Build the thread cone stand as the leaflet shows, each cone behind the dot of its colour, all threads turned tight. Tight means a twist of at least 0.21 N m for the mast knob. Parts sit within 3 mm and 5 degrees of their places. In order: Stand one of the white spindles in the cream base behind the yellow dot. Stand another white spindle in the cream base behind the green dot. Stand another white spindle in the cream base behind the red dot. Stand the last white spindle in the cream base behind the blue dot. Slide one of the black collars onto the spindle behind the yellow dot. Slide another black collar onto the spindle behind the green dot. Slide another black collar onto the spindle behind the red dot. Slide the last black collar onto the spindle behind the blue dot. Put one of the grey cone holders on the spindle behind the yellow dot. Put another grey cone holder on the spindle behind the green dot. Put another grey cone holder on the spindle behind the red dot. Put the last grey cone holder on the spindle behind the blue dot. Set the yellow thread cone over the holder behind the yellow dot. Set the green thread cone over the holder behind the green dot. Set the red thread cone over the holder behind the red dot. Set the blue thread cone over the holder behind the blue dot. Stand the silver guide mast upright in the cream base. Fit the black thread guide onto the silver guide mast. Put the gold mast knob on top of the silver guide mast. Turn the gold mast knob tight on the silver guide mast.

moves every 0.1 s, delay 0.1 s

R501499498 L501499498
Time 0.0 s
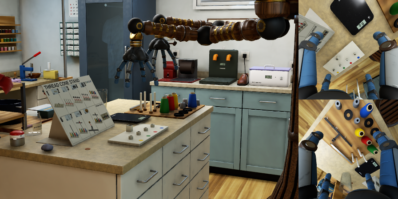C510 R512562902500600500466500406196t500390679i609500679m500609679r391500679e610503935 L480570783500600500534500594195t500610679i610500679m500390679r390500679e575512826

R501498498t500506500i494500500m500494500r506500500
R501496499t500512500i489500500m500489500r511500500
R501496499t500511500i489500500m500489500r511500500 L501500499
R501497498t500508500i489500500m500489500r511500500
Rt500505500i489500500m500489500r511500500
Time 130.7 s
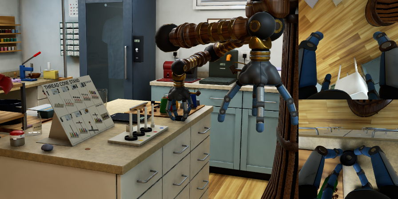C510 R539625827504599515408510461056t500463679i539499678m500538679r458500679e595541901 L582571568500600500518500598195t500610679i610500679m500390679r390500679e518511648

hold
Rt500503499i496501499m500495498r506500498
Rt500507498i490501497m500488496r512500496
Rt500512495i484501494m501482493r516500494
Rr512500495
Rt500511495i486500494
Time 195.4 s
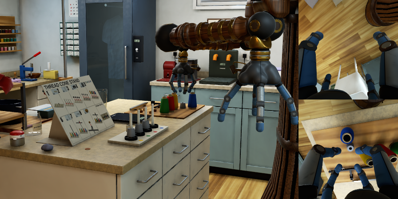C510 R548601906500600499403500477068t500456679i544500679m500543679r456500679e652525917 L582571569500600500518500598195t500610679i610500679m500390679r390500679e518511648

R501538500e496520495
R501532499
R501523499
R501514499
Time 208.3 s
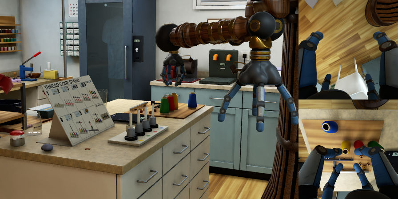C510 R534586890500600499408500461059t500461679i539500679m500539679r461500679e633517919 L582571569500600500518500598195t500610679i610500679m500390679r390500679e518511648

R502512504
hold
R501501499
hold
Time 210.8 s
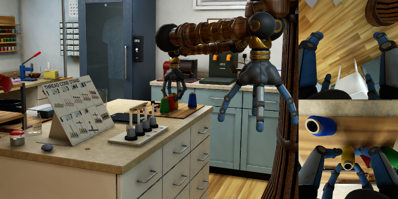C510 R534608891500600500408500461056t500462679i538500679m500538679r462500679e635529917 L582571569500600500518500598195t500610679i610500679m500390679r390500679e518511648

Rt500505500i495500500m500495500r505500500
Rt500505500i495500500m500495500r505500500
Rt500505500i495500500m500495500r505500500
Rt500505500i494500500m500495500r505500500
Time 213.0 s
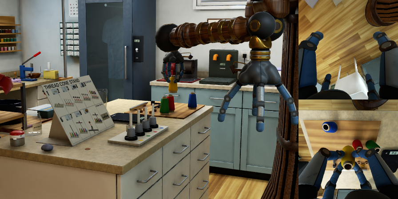C510 R532579885500600500408500462038t500471678i528500678m500529678r471500679e632515919 L582571569500600500518500598195t500610679i610500679m500390679r390500679e518511648

R483490444e455495493
R481494440e452495491
R481496439e449499487
R481496439e447502483
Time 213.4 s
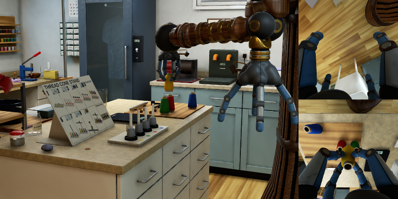C510 R524575860500600501408501461038t500471678i528500678m500529678r471500679e615512917 L582571569500600500518500598195t500610679i610500679m500390679r390500679e518511648

R481496439e445501479
R482496439e446501476
R482497439e447499473
R481497440
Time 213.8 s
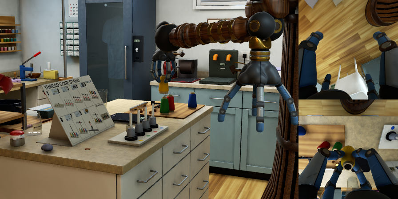C510 R516574833501600501408501462038t500471678i528500678m500529678r471500679e592512908 L582571568500600500518500598195t500610679i610500679m500390679r390500679e518511648

R481496440
R482496439e451499463
R482496440e452498458
R482496440e455497456
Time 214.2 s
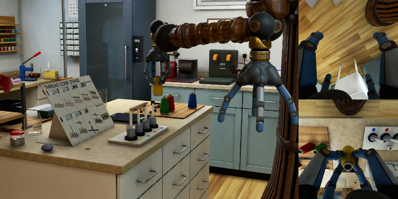C510 R507572805501600501408501462038t500471678i528500678m500529678r471500679e569511893 L582571568500600500518500598195t500610679i610500679m500390679r390500679e518511648

R482497440e458499453
R482496440e461497451
R482496440e465497450
R481496440e468499447
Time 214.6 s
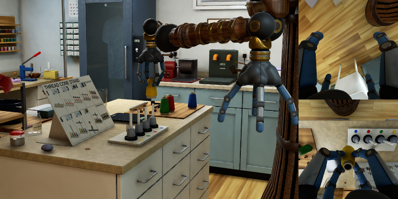C510 R499571778501600501408501462038t500471678i528500678m500529678r471500679e550510872 L582571568500600500518500598195t500610679i610500679m500390679r390500679e518511648

R481496440e471496445
R482496441e474497442
R482496441e478498441
R481496440m499478489e481495438
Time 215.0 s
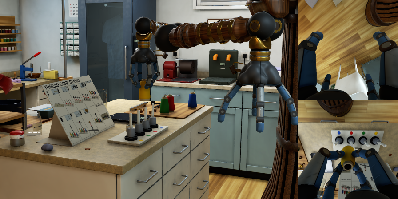C510 R490570751501600501408502462038t500471678i528500678m500529678r471500679e537508847 L582571568500600500518500598195t500610679i610500679m500390679r390500679e518511648

R481496440e485494437
R481496442e489494436
R483496447e493495438
R486498454e497496445
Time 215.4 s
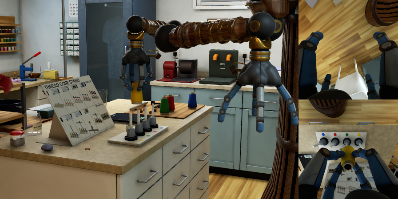C510 R482569724502600501408502461038t500471678i528500678m500529678r471500679e531505819 L582571568500600500518500598195t500610679i610500679m500390679r390500679e518511648

R489503466
R493510479
R496512491
R499512499
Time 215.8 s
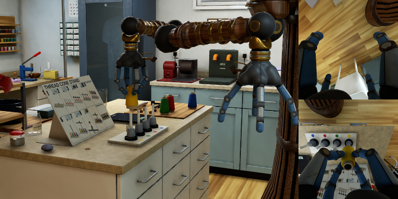C510 R478572709501600501408501461038t500471678i528500678m500529678r471500679e531505800 L582571568500600500518500598195t500610679i610500679m500390679r390500679e517511648

R500506502
hold
hold
hold
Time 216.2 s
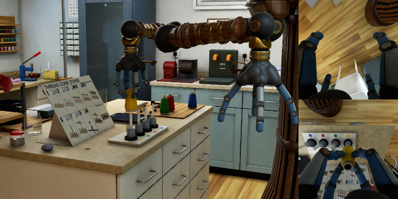C510 R477574709500600500408500461038t500471678i528500678m500529678r471500679e531507799 L582571568500600500518500598195t500610679i610500679m500390679r390500679e517511648

hold
R502499502
R502499503
hold
hold
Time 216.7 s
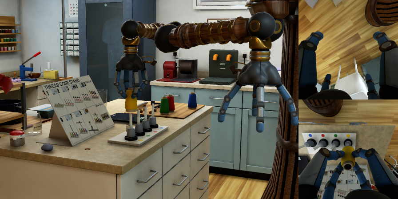C510 R477574709500600500408500461038t500471678i528500678m500529678r471500679e531507800 L582571568500600500518500598195t500610679i610500679m500390679r390500679e518511648

hold
R501503501
R500508501501500499500
R501516501
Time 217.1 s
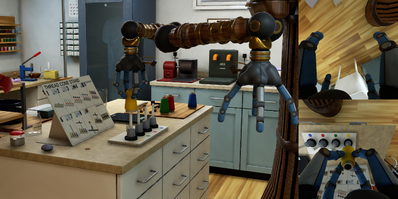C510 R477576710500600500408501461038t500471678i528500678m500529678r471500679e531507800 L582571568500600500518500598195t500610679i610500679m500390679r390500679e517511648

R501524501
R501533501e502516493
R501538501e503517493
R502535501
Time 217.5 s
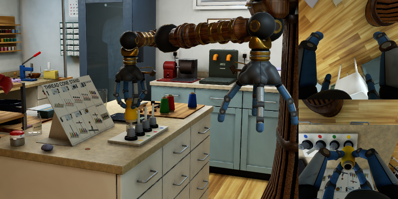C510 R477588710502600501408502461038t500471678i528500678m500529678r471500679e531513798 L582571568500600500518500598195t500610679i610500679m500390679r390500679e517511648

R502529501
R502518501
R502510501
R501504501
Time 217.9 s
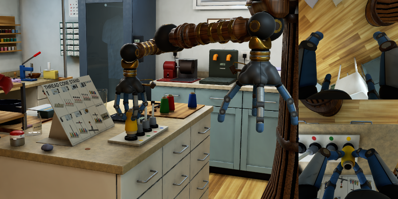C510 R477600710501600501408502461038t500471678i528500678m500529678r471500679e533520797 L582571568500600500518500598195t500610679i610500679m500390679r390500679e518511648

hold
hold
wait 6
R502501501500500501500t499516492m498478489r524498487
R502505501
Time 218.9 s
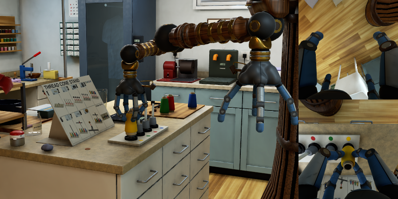C510 R477601710501600501408501461038t500471678i528500678m500529678r471500679e533521797 L582571568500600500518500598195t500610679i610500679m500390679r390500679e518511648

R502507502
R502508501
R502507501
R502506501
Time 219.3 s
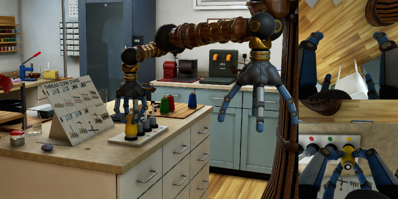C510 R477604710500600501408501461038t500471678i528500678m499529678r471500679e533522797 L582571568500600500518500598195t500610679i610500679m500390679r390500679e518511648

hold
R501500501
hold
hold
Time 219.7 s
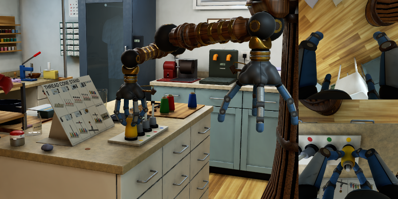C510 R477606710500600501408501461040t500470679i529500679m500529679r470500679e533523797 L582571568500600500518500598195t500610679i610500679m500390679r390500679e518511648

Rt499512494i484499492m500483492r519499491
Rt500504498i494500498m500494498r507500497
Rt500499500i501500500m500501500r499500500
Rt500499500i501500500m500501500r499500500
Rt500499500i502500500m500502500r499500500
Rt500498500m500502500r498500500
Rt500495500i506500500m500506500r495500500
Rt500492500i508500500m500508500r492500500
Rt500494500r494500500
hold
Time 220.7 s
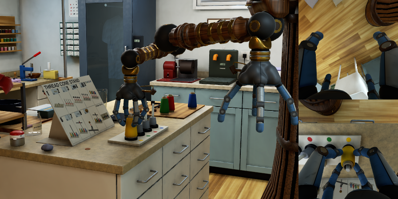C510 R477606710500600501408501461055t500462679i536500679m500537679r463500679e533523797 L582571568500600500518500598195t500610679i610500679m500390679r390500679e517511648

R502498501
R502493501e499493497
R501486501e499491498
R501475501e499489500
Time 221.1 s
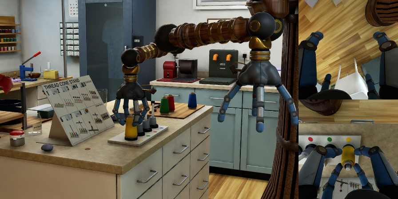C510 R477604710500600501408501461059t500461679i539500679m500539679r461500679e533522797 L582571568500600500518500598195t500610679i610500679m500390679r390500679e518511648

R503468504e498486503
R505468513e497486512
R508474524e498489525
R513485539e500498540
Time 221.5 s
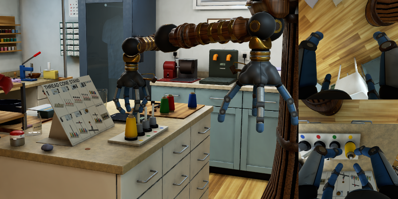C510 R478592713500600501408500461059t500461679i539500679m500539679r461500679e532516802 L582571568500600500518500598195t500610679i610500679m500390679r390500679e517511648

R516493551e503503551
R518498559e507504558
R519498562e511503560
R520497563500500499500e514502559
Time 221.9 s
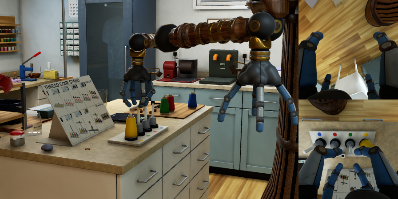C510 R484589736499600501408499461059t500461679i539500679m500539679r461500679e533516825 L582571568500600500518500598195t500610679i610500679m500390679r390500679e518511648

R520497563e518501558
R520498564e522503556
R520498564e525502554
R520498564e528501552
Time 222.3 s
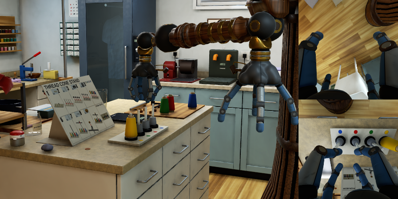C510 R492587764499600500408499461059t500461679i539500679m500539679r461500679e541516853 L582571568500600500518500598195t500610679i610500679m500390679r390500679e518511648

R520498564e531500550
R520498564e534500548
R520498564e537499546
R520498564500500499500e540498544
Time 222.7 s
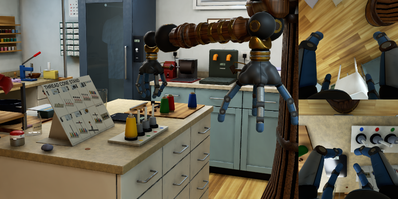C510 R500587791499600500408499461059t500461679i539500679m500539679r461500679e555516877 L582571568500600500518500598195t500610679i610500679m500390679r390500679e518511648

R520498564e542497541
R520498564e544497538
R519497563e545498534
R519497563e546499530
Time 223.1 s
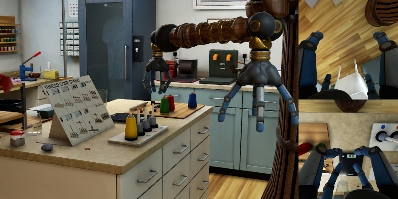C510 R508586819499600500408499461059t500461679i539500679m500539679r461500679e575515897 L582571568500600500518500598195t500610679i610500679m500390679r390500679e518511648

R519498562e546497527
R518498557e543495523
R516499550e536496517
R512505537e527502511
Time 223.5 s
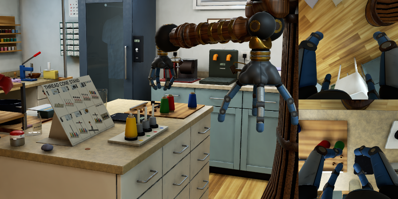C510 R516585845499600500408499461059t500461679i539500679m500539679r461500679e596514910 L582571568500600500518500598195t500610679i610500679m500390679r390500679e518511648

R508511525e517504506
R504513513
R502512504
R502507500
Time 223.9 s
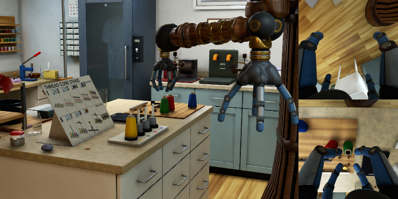C510 R518590855500600500408500461059t500461679i539500679m500539679r461500679e605515913 L582571569500600500518500598195t500610679i610500679m500390679r390500679e518511648

hold
hold
hold
hold
hold
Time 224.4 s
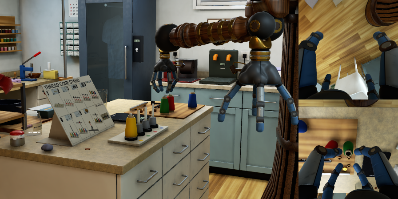C510 R519591855500600500408500461059t500461679i539500679m500539679r461500679e605516913 L582571568500600500518500598195t500610679i610500679m500390679r390500679e518511648

R500500500
hold
hold
hold
R502504500
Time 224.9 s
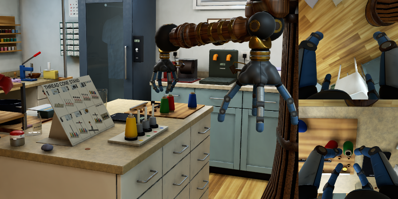C510 R518591855500600500408500461059t500461679i539500679m500539679r461500679e605516913 L582571568500600500518500598195t500610679i610500679m500390679r390500679e518511648

R502509499
R501518499
R501526500
R502529500
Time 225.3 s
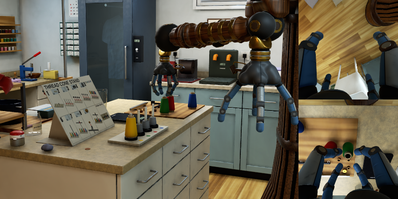C510 R518597854500600500408500461059t500461679i539500679m500539679r461500679e605519913 L582571568500600500518500598195t500610679i610500679m500390679r390500679e518511648

R502526500e499512497
R501519500
R501511500
R501505500
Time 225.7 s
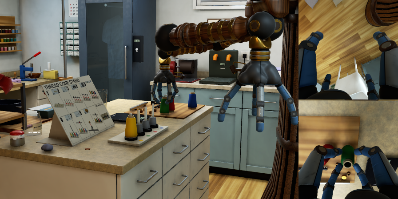C510 R519607854500600500408500461059t500461679i539500679m500539679r461500679e605525912 L582571568500600500518500598195t500610679i610500679m500390679r390500679e518511648

hold
hold
Rt500503500i497500500m500497500r503500500
Rt500505500i495500500m500495500r506500500
Rt500505500i495500500
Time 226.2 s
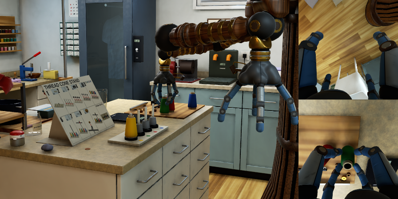C510 R519608854500600500408500461056t500462679i537500679m500538679r462500679e606526911 L582571568500600500518500598195t500610679i610500679m500390679r390500679e518511648

Rt500505500i495500500m500495500r506500500
Rt500505500i495500500m500495500r506500500
Rt500505500i495500500m500495500r506500500
Rt500501500i495500500m500495500r506500500
